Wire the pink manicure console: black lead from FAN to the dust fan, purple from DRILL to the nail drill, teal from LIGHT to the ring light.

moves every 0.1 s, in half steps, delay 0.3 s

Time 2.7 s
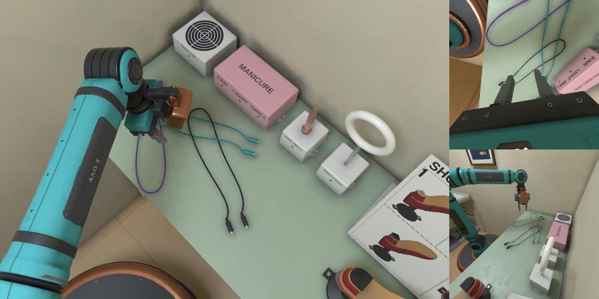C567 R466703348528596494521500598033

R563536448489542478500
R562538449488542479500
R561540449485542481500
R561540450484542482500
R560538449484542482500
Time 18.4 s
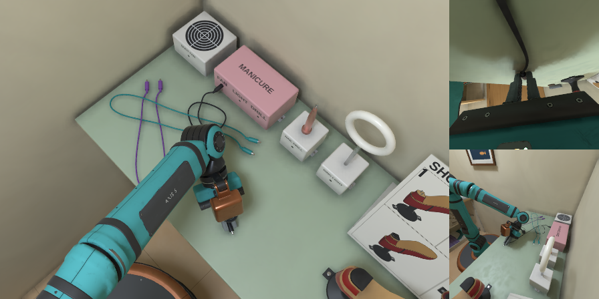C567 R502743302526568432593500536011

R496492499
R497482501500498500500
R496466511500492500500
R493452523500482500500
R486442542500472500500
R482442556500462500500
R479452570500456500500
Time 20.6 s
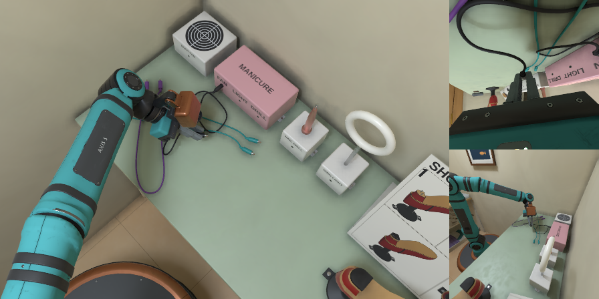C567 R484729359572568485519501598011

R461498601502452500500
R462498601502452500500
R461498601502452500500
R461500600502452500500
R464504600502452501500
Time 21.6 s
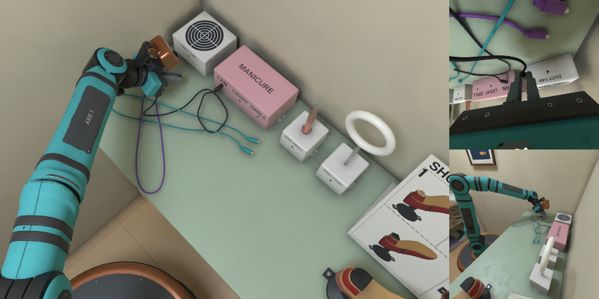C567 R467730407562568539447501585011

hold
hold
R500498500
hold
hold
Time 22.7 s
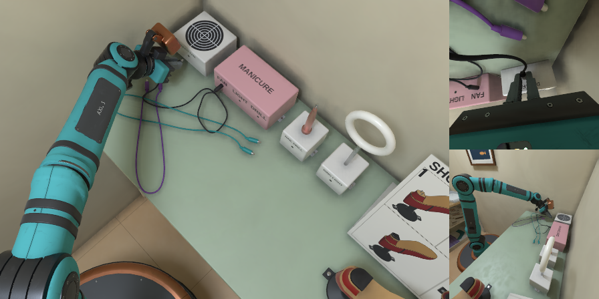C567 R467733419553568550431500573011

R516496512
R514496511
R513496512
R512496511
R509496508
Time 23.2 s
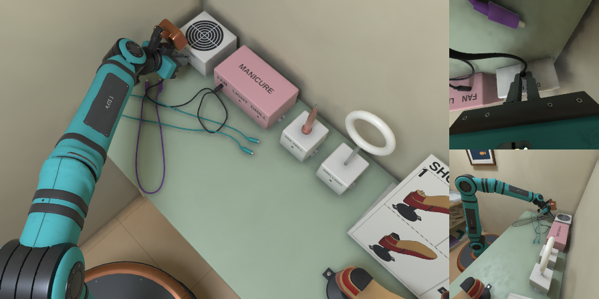C567 R471734423553568551431500572011

hold
hold
R501496501
R497496497
hold
R498496496
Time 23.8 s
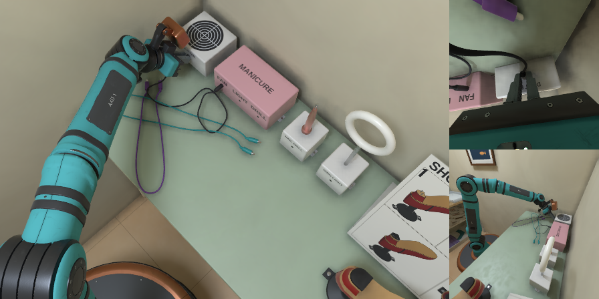C567 R472734424553569550431500572011

hold
hold
R499496496500500500515
hold
hold
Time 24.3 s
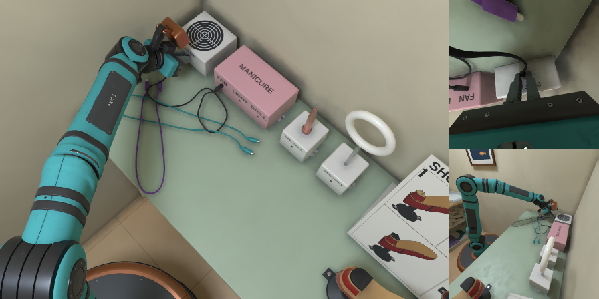C567 R472734424553568551431500572011

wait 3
R494490494
R490484490
R483474481501496499500
R477468469500490500503
R470462459501478501500
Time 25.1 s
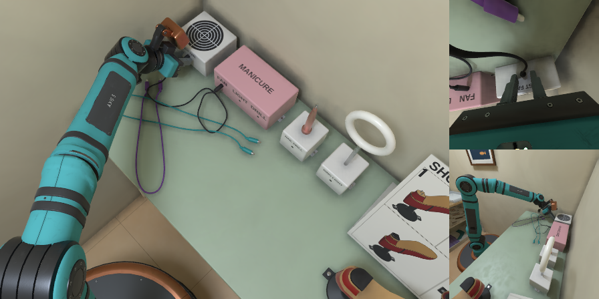C567 R472734424553568551431500572026

R468464450500470500500
R467466446500462500500
R465472443500458500500
R469474441501454502500
R473478439501454502500
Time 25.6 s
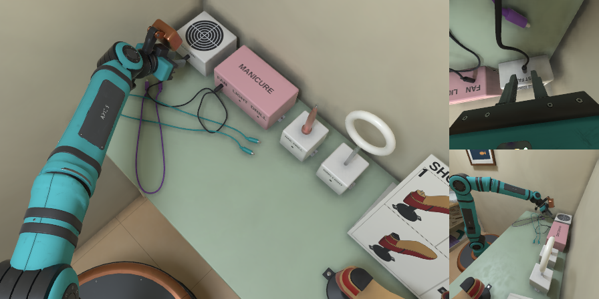C567 R467728418547568556423500564029

R477484437500454500500
R479488435498456501500
R480490435500456500500
R480490435500456500500
R481492437500458500500
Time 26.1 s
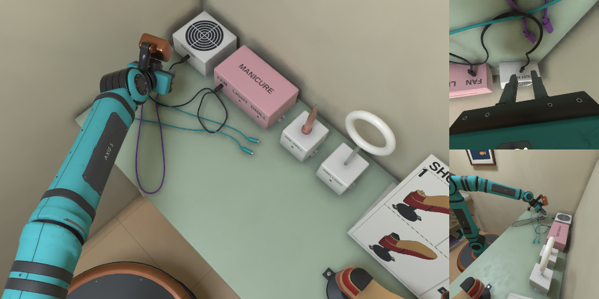C567 R460723406528568568408500539029

R484490440500460500500
R485492453500468502500
R489492466500476502500
R492496482500486500500
hold
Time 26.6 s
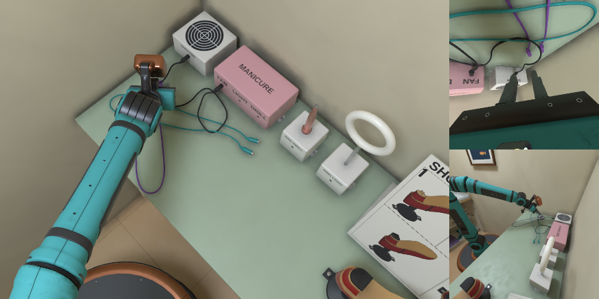C567 R456722391503568573400500504029

hold
R498496496
hold
hold
hold
R504510504500492500500
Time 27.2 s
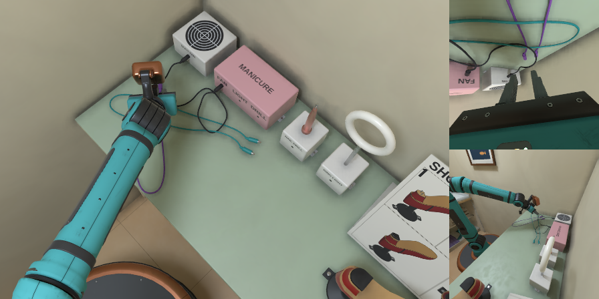C567 R455721387495568573400500493029

R507524511500482500497
R514544519500470500500
R517554524500462500500
R513558532500462500500
R504554538500470500500
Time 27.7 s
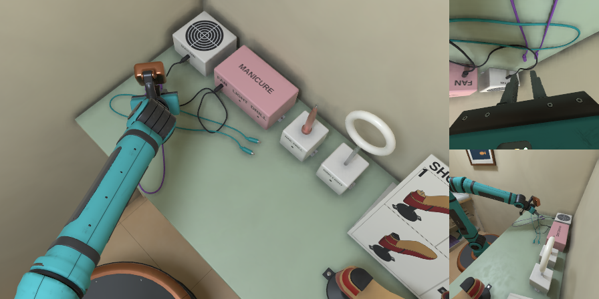C567 R456724388490568573401500487026

R489546545500482500500
R480536548
R476530549
R477524545
R481520540
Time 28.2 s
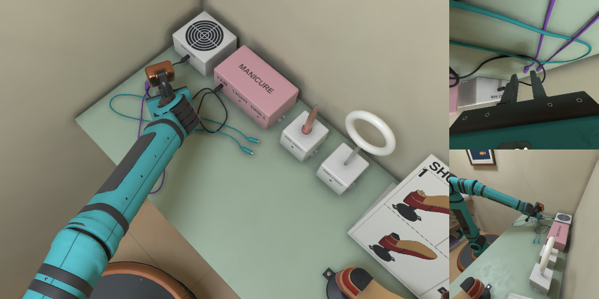C567 R457736397475568568406500465026

R485516533
R489512524
R492508514
hold
hold
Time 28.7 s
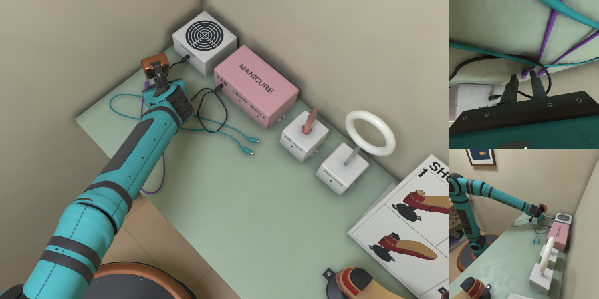C567 R453742406474569568406500465026

R498500499502500501474
hold
R500500500500500500500
hold
hold
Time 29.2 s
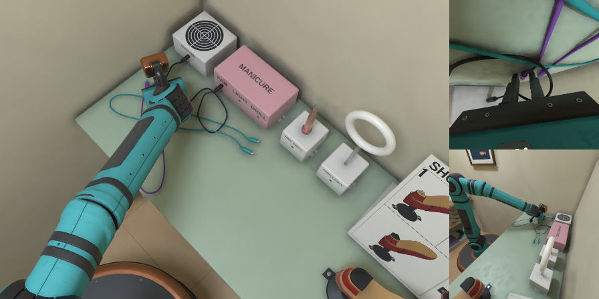C567 R452743407474568569406500465012

hold
R502496494
R504492489500502500500
R514484475500508500500
R523476462500516500500
R538468448500526500500
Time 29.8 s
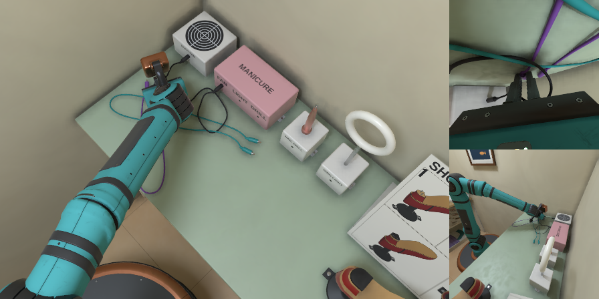C567 R452743407474568568406500465011

R547464440500534500500
R556460437501540498500
R562456436500544498500
R567456438500546498500
R572458441500546500500
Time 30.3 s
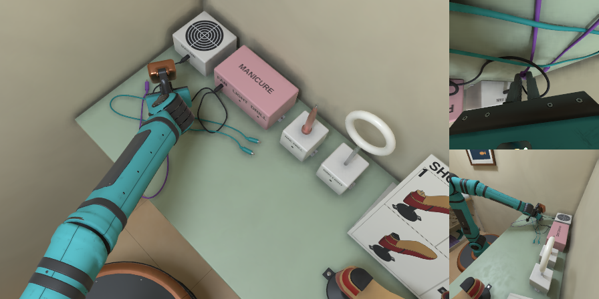C567 R460737398485568572402499481011

R578464442500546500500
R582472445498546498500
R586482444498546498500
R590488445500546498500
R592496446500546498500
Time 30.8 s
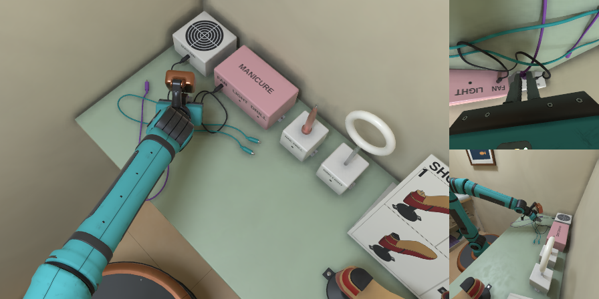C567 R475729385510568573401499515011

R592500447499546498500
R593506452499548498500
R593512457499546498500
R587518466499544498500
R577520475499538498500
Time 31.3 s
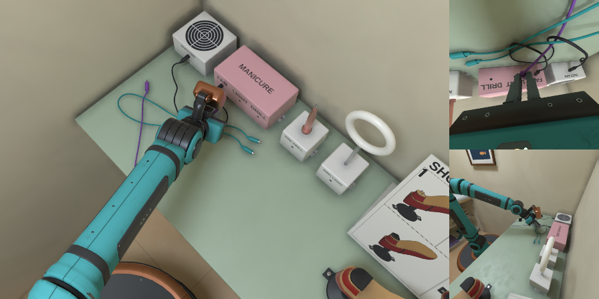C567 R493728375532568566410499544011

R559518482499530498500
R541512489499520498500
R521504494501512499500
hold
hold
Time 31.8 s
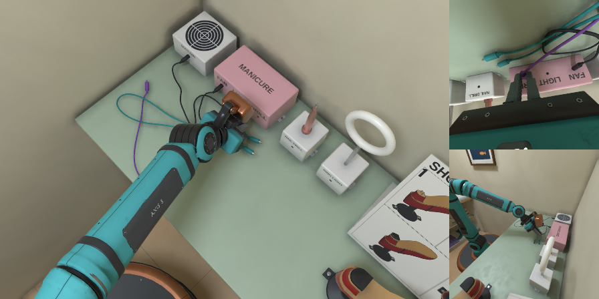C567 R512732368551569552429500570011

R500498497
hold
R501498499
R504500504
R512502511
R517504517
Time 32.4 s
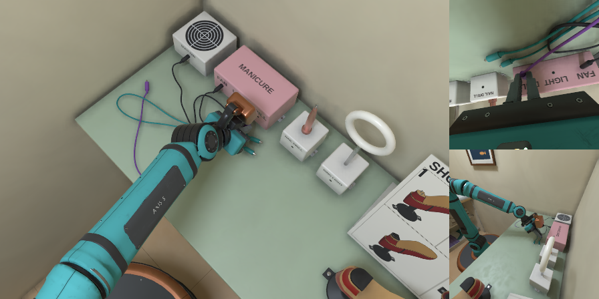C567 R514733367553568551431500573011

R523504519501500499500
R522500518
R519498515
R514498514
R514498511
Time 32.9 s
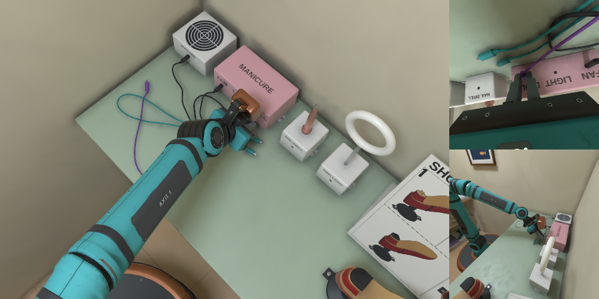C567 R517734370553568551431500573011

R514498511
R513498510
R509498508
hold
hold
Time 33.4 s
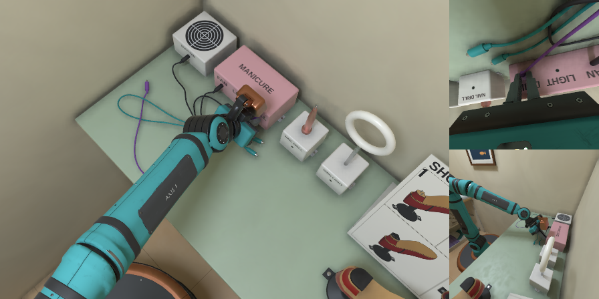C567 R520734373553568551431500572011

R503498500
R498498496
hold
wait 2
R498498496499500499515
hold
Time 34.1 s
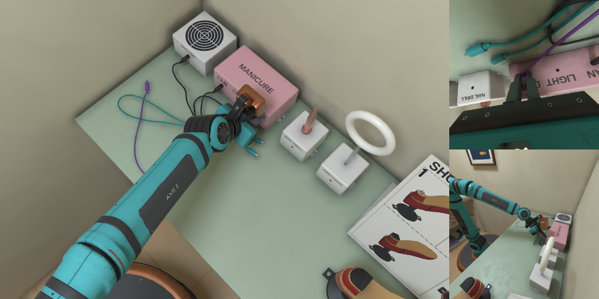C567 R520734374553568551431499572011

hold
hold
R499496499
hold
hold
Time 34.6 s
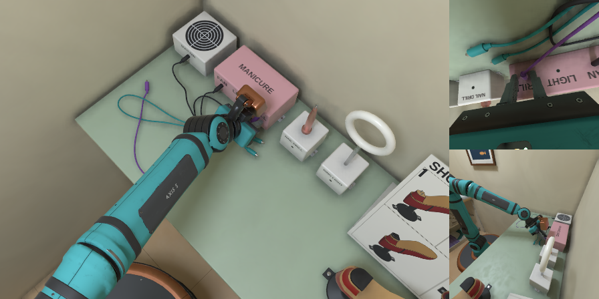C567 R520734373553568551431500572026

hold
R494490494
R487484490
R470472485501494501500
R452464484501488501503
R425456488500478500500
R402456498500470500500
R385462511500462500500
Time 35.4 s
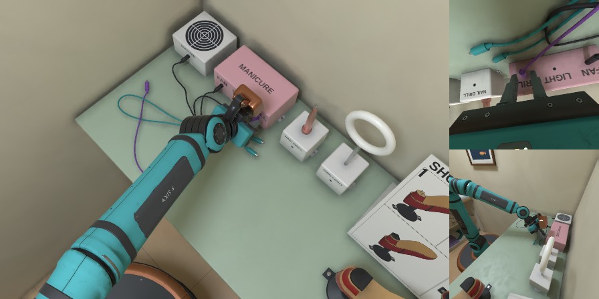C567 R517732372552568552430500571026

R373468523500456500500
R369476535500454500500
R367480541501454502500
R368482546501452502500
R365484545501452502500
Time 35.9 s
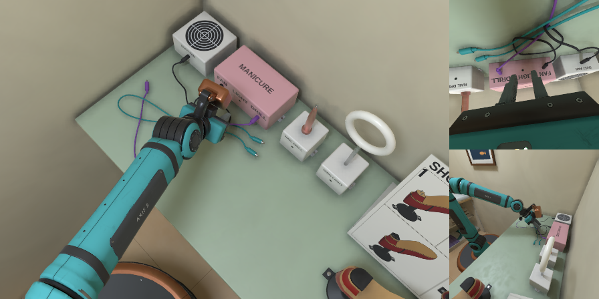C567 R494724374538568563414501551029

R365486543501452502500
R366490540501452502500
R373496537500456502500
R385502532500460502500
R412504522500470502500
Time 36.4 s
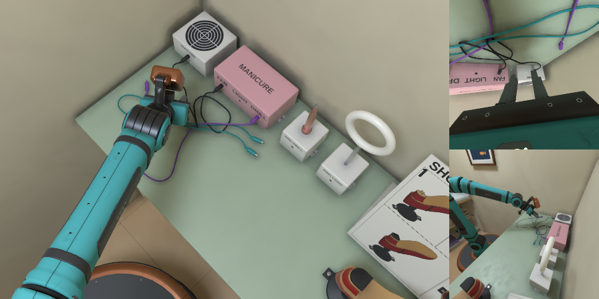C567 R465721383514568572402501519029

R438504514500478502500
R466500505
hold
hold
R498498498500498500500
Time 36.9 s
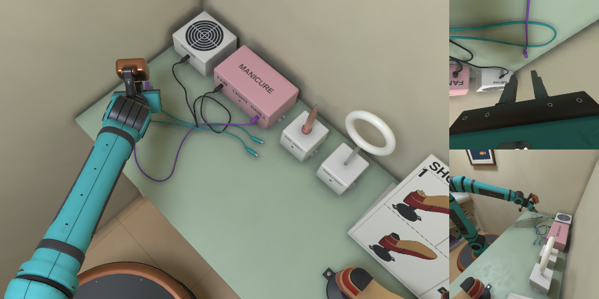C567 R445721389496568573400500495029

hold
hold
hold
R497506508
R497518518500500500497
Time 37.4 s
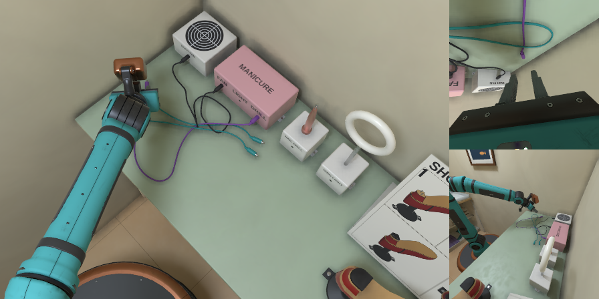C567 R444722390495568573400500493029

R495536536500498500497
R496548548
R496558556500498500500
R495558556500498500500
R494556550
R497550540502498500497
